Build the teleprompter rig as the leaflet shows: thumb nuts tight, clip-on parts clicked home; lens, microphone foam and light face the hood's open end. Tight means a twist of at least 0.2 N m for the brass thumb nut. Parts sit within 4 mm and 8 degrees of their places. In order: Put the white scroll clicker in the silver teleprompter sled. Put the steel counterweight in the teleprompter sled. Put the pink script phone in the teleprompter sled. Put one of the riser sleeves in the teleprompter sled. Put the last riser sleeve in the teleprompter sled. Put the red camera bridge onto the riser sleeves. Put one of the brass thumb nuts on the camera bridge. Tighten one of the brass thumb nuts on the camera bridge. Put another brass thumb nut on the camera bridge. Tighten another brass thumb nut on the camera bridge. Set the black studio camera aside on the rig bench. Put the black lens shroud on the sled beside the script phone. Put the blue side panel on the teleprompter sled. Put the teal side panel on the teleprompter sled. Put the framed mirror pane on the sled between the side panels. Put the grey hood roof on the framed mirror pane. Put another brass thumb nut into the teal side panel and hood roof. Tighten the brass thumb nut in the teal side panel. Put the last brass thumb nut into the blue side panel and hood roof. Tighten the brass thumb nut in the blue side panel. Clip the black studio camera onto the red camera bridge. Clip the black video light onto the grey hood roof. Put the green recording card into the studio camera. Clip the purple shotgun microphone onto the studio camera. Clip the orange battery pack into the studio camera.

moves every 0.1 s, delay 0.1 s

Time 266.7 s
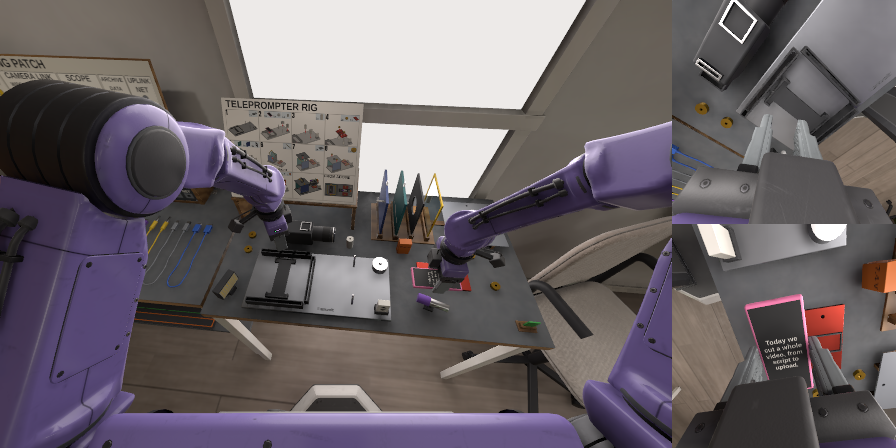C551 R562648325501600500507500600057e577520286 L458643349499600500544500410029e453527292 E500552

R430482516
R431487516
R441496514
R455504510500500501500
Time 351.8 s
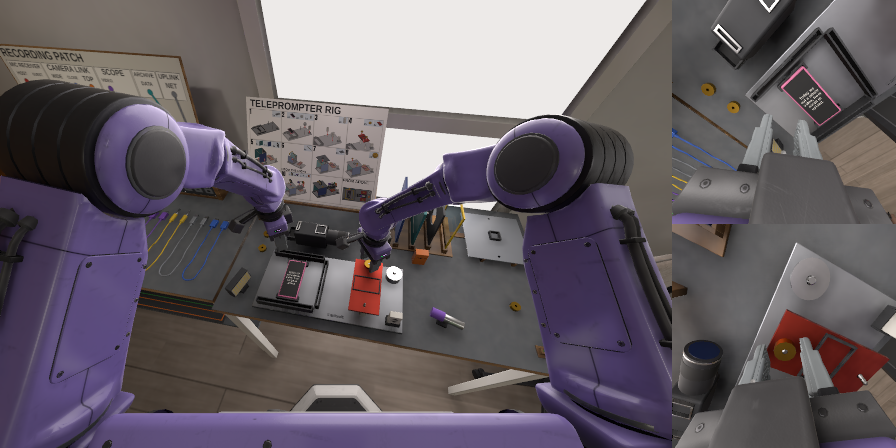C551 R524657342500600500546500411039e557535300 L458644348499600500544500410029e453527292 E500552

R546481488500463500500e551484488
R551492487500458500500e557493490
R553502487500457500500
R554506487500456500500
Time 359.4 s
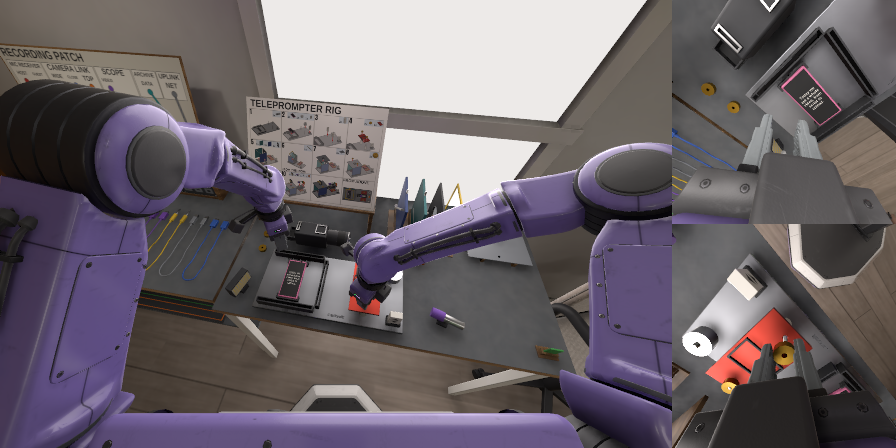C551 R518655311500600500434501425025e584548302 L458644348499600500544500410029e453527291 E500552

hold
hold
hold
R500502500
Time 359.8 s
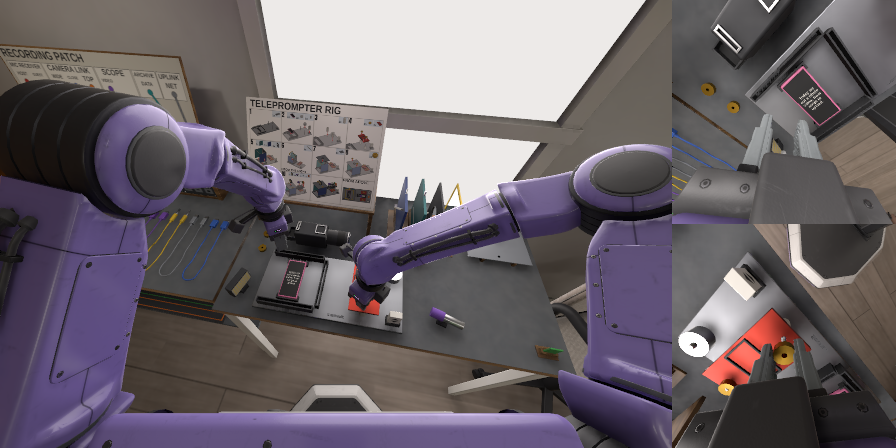C551 R518656311500600500434500425025e583548303 L458643348499600500544500410029e453527292 E500552

R500504500
R500506500
R500507500
R500507500
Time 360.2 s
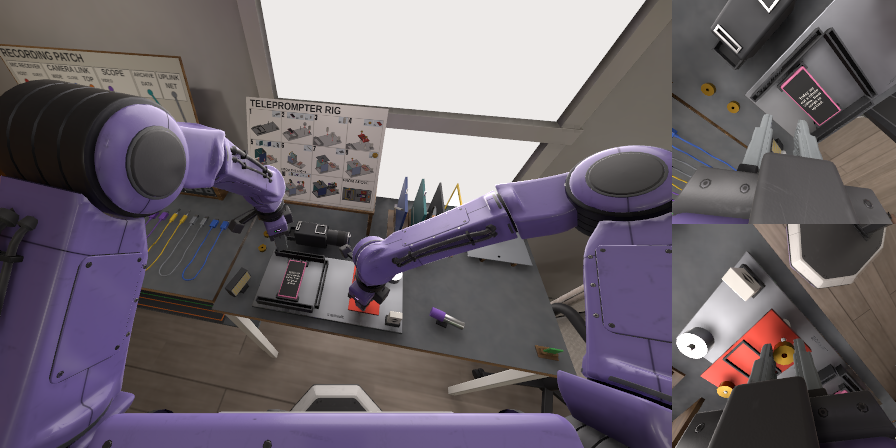C551 R518657311500600500434500425025e583549303 L458643348499600500544500410029e453527292 E500552

R500507500
R500507500
R500508500
R500508500
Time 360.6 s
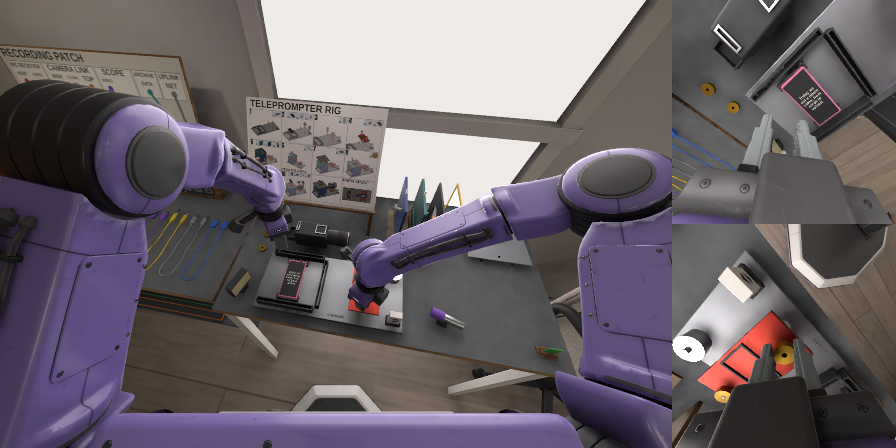C551 R518659311500600500434500425024e582550304 L458643348499600500544500410029e453527292 E500552

R500507500
hold
R500500500
hold
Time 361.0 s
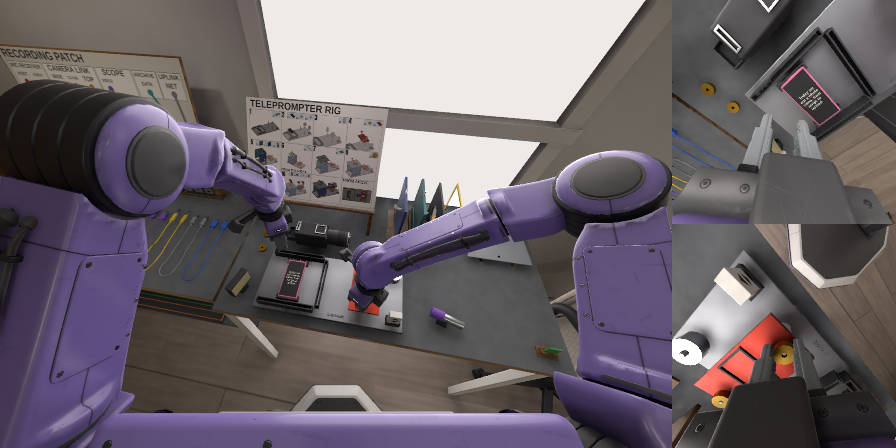C551 R518661311500600500434500425024e581552304 L458643349499600500544500410029e453527292 E500552

hold
hold
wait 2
R500500500499523500500
R500500500499545500500
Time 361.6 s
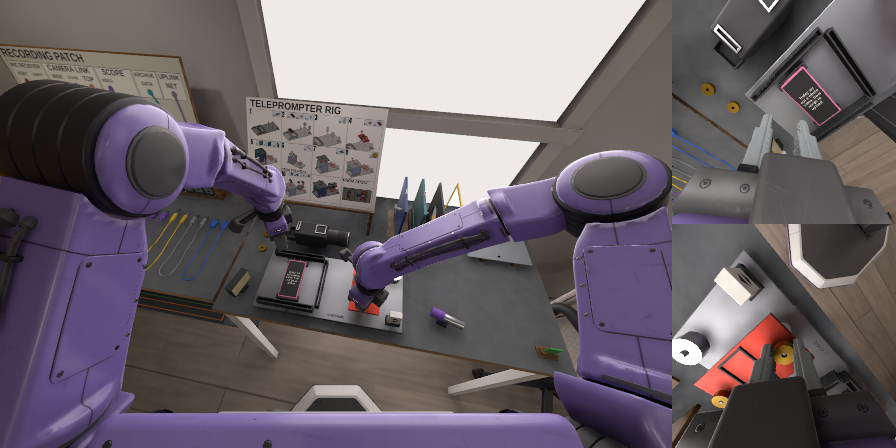C551 R518661311500600500434500425024e581551304 L458643348499600500544500410029e453527292 E500552

R500500500500564500500e486486499
R500500500499571500500
R500500500499573500500
R499500500499573500500e481483498
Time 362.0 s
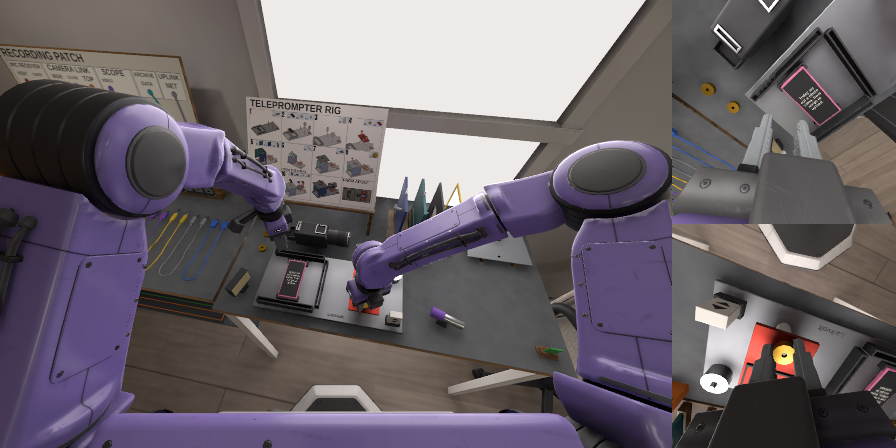C551 R518661311500600500404500473024e578547304 L458643348499600500544500410029e453527292 E500552

R499500500499573500500
R499500500499573500500e479483497
R499500500499574500500e477483496
R499500500499574500500
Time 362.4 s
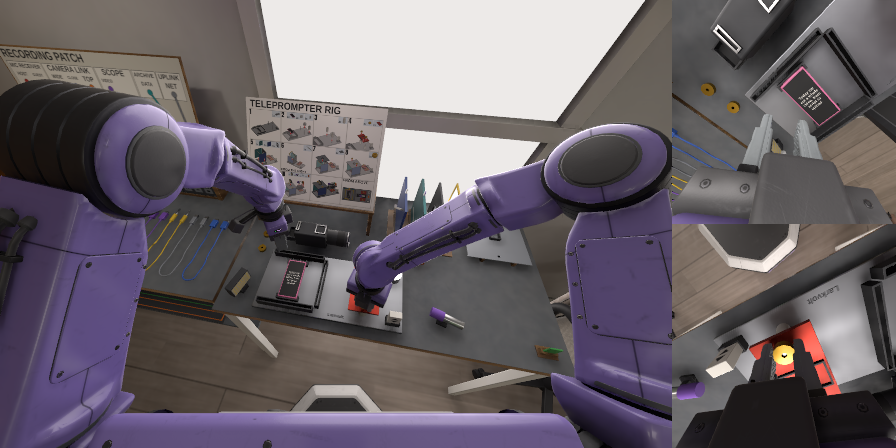C551 R518661311500600500415500552024e571542303 L458643348499600500544500410029e453527292 E500552

R499500500500574500500e472482493
R499500500500573500500
R498500500499573500500
R498500500499573500500
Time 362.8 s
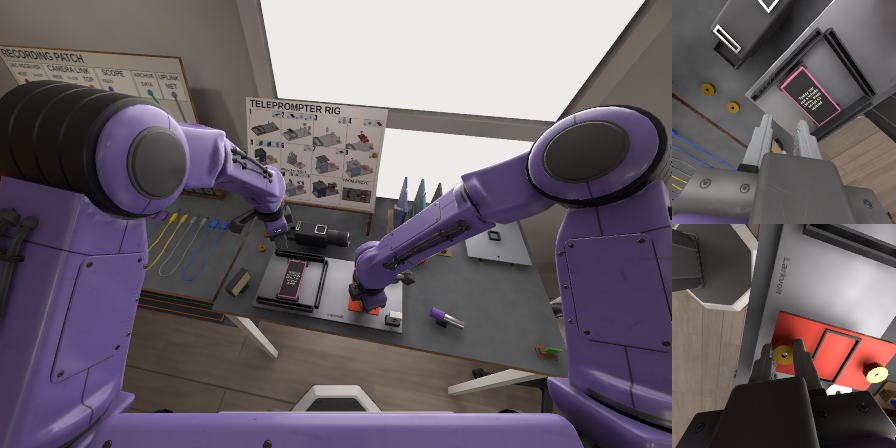C551 R518661311499600500480500598024e562536301 L458644349499600500544500410029e453527292 E500552

R498500501499574500500
R498500501499574500500e466488487
R498500501499574500500
R499500501500573500500
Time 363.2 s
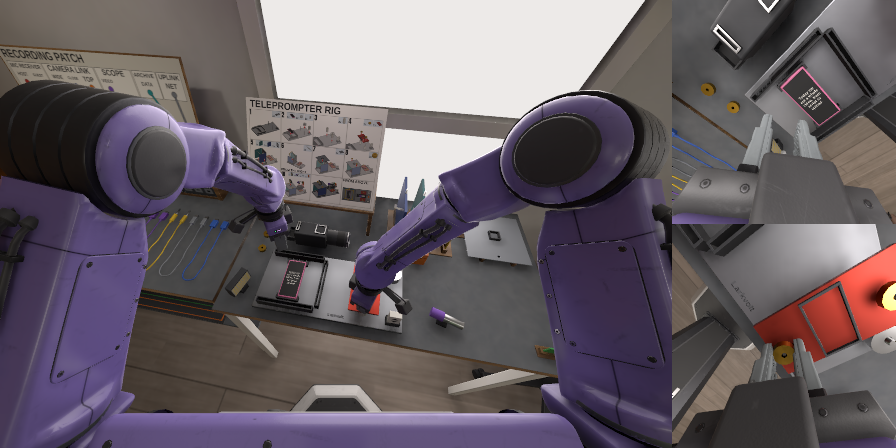C551 R518661311500600500558500581024e551530297 L458643349499600500544500410029e453527292 E500552

R499500501500573500500e473494488
R499500501500573500500
R499500501500574500500
R499500502500574500500e481497491
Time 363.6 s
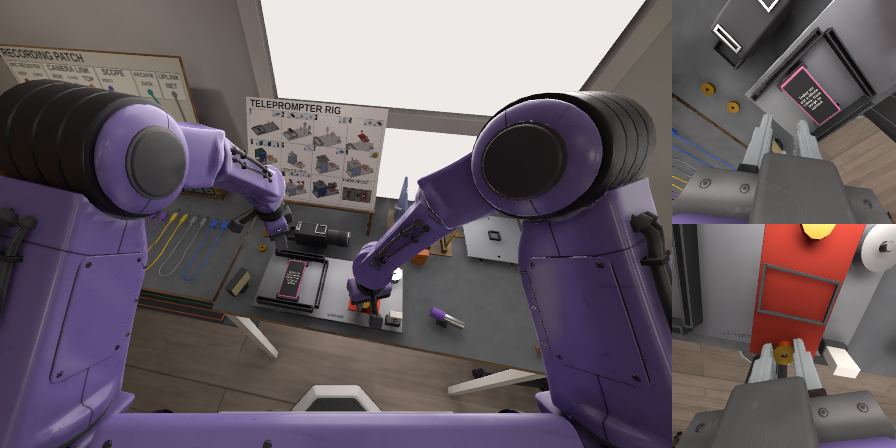C551 R518661311500600500600500503024e540528291 L458643349499600500544500410029e453527292 E500552

R499500502500574500500e488499494
R499500502500570500500e496500498
R499500502500551500500
hold
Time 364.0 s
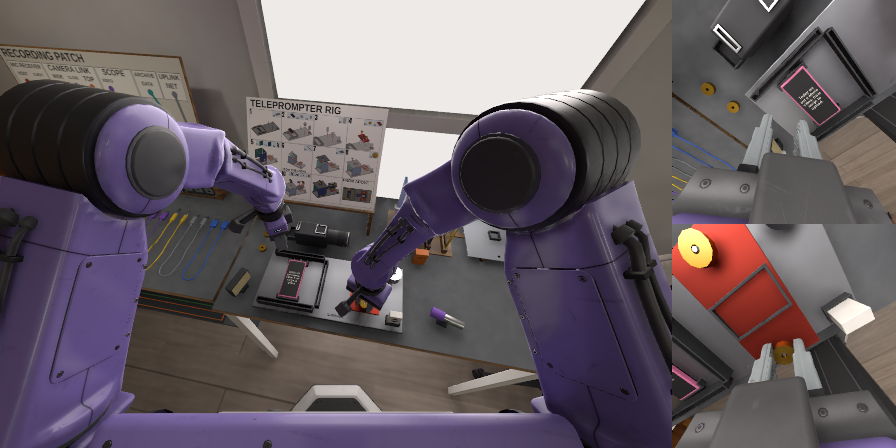C551 R518661311500600500577500436024e537527290 L458643349499600500544500410029e453527292 E500552

hold
hold
R500500501
hold
